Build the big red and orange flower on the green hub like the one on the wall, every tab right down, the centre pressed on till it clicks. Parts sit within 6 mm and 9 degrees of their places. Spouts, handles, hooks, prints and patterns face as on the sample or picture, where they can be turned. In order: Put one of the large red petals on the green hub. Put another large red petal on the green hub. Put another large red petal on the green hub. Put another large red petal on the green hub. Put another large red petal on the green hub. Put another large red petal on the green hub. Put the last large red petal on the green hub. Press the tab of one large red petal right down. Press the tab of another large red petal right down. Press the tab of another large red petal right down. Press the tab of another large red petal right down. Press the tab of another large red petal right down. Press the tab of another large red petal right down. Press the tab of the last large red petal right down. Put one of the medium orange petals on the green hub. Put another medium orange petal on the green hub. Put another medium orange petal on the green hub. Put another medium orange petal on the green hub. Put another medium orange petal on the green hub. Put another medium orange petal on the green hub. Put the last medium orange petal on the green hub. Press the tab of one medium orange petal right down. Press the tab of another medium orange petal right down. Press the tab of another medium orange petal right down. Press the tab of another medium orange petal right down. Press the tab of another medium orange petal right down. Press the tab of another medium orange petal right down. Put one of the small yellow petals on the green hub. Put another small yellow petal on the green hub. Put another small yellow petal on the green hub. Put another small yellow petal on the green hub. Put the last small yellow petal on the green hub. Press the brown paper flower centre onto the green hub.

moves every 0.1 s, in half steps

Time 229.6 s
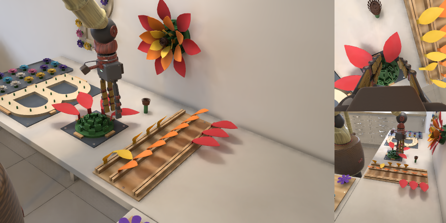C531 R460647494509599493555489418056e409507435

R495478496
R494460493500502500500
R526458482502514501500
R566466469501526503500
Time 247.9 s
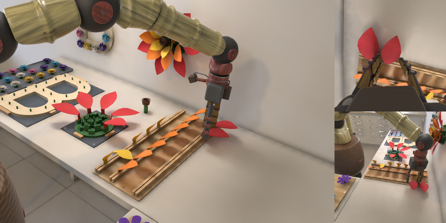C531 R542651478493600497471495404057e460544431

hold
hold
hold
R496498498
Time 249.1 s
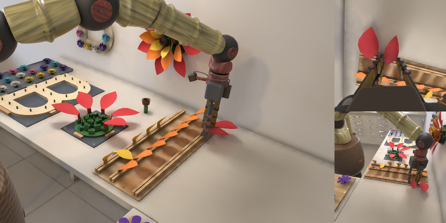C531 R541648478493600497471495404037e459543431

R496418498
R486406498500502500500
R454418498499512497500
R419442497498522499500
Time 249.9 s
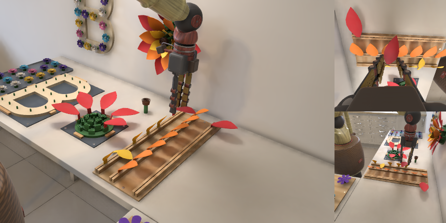C531 R514629476496600497449495414037e437514426

R388496493496530500500
R390496494496528500500
R388496493497528501500
R389498492497530501500
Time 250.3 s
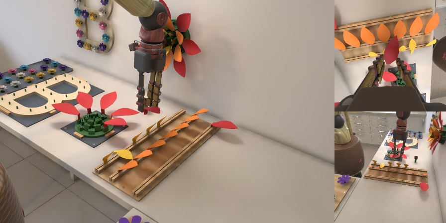C531 R487628475496600495429493430037e422504423

R389496492497530501500
R389496492497528501500
R389498492497528501500
R390500494496530503500
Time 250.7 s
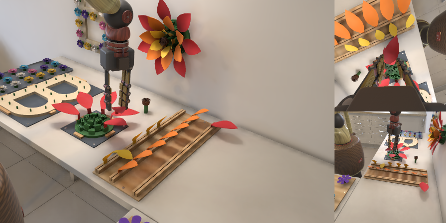C531 R462629474495600493415493448037e408497418

R393504493496528503500
R401514493496526503500
R430532493496518503500
R462550495499510502500
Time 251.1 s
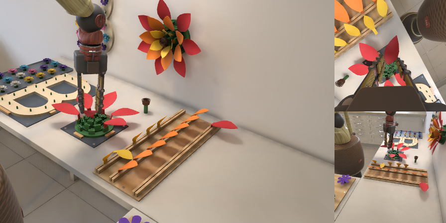C531 R444634473494599491408491462037e400495417

R487550498
R498536499
R499518497
hold
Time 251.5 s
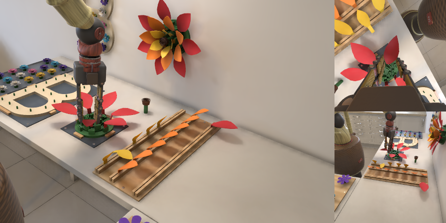C531 R443642473493599492407491463037e402498421

hold
R501496498
hold
hold
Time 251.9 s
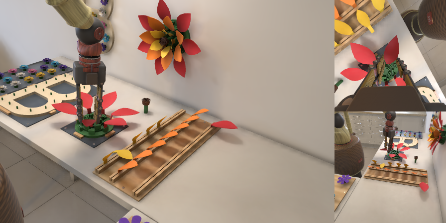C531 R443641473493599492408491463037e402498421

hold
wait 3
R502498496
R503498495
hold
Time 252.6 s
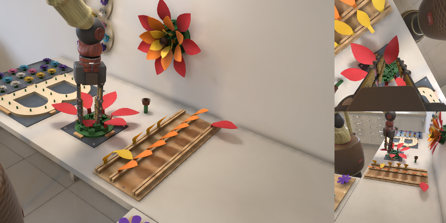C531 R443642473493599492408491463037e402498420

hold
hold
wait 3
R501500498500506504500
R501504498498510508500
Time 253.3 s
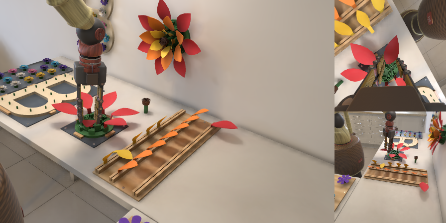C531 R443642473492599492407490465037e403498421

R501508498
R499508497
R499504497
R499502497
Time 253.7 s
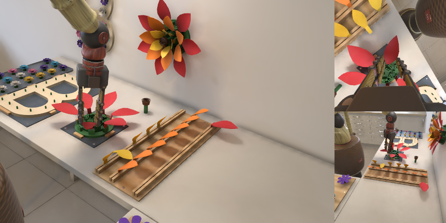C531 R443644473489599491406487467037e405499422

R499502497
R500504496
R500504496
R499504497
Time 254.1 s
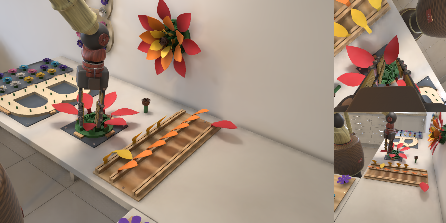C531 R443645473489599491406487467037e405500423

R499506497
R499506497
hold
R500500500
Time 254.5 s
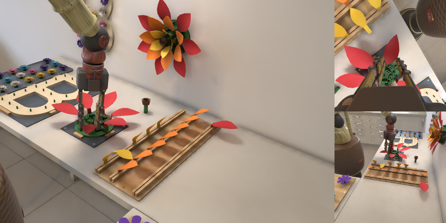C531 R443647473489599491406487467037e406501424

hold
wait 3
R499496497500500500519
hold
hold
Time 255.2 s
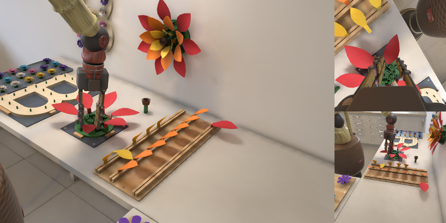C531 R443647473489599491406487467037e406501424

hold
hold
hold
hold
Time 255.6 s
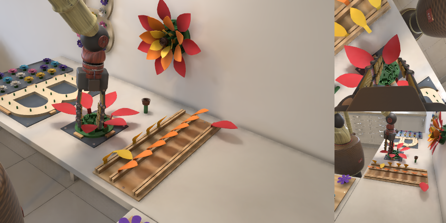C531 R443647473489599491406487467053e406501424

hold
hold
hold
R505478504
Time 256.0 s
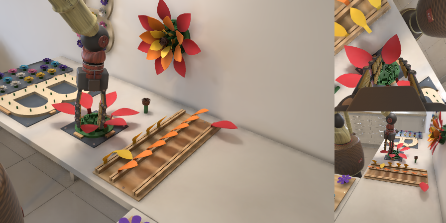C531 R443647473489599491406487467056e406501424

R516460514500498500500
R545450517503488499500
R577454514503478499500
R600462514503474499500
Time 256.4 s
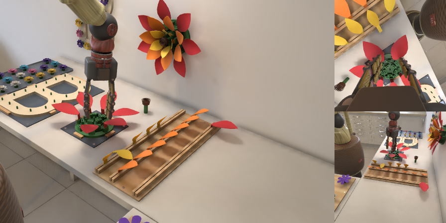C531 R453638477491599492409488459056e408499423

R610474515503472499500
R612484516505470498500
R610490515505470498500
R609494514504470497500
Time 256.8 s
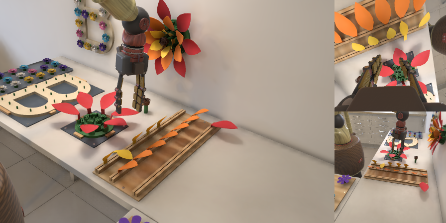C531 R477634481492599493421489440056e419505426

R610496515504470497500
R612498516505470498500
R612498516505470498500
R612498516505470498500
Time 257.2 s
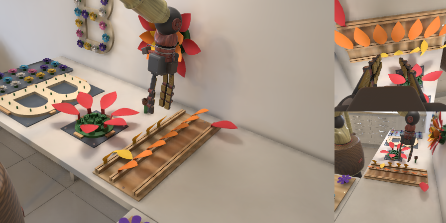C531 R502634484493600494437491423056e433515431

R612496516505470498500
R610498515505470498500
R608500516504470500500
R603506516503472499500
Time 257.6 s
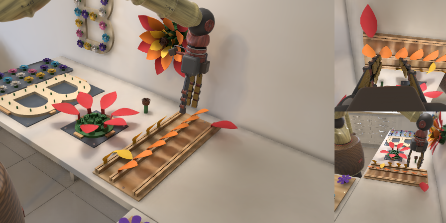C531 R527634488494600496456494410056e448530434

R599510516504474497500
R586516514505476498500
R574520513504478500500
R548524507503486499500
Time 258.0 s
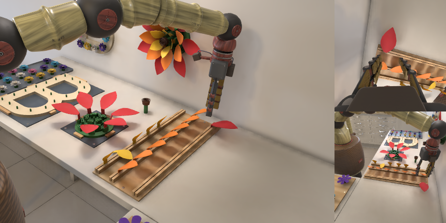C531 R547638492493600498474496404056e462552438

R521528501501494498500
R504516500501496498500
R498504499
hold
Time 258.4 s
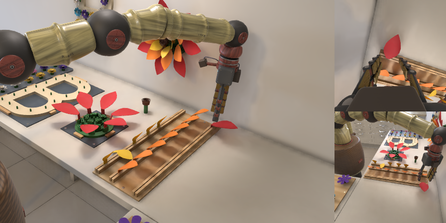C531 R551642492494600498477496403056e465560439

hold
hold
hold
R495498497
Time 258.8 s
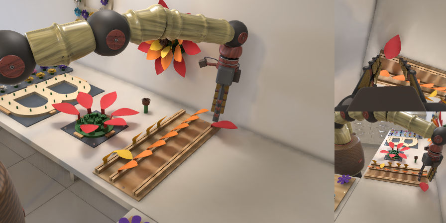C531 R551642492494600498477497403056e465560439

hold
hold
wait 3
R490496498
hold
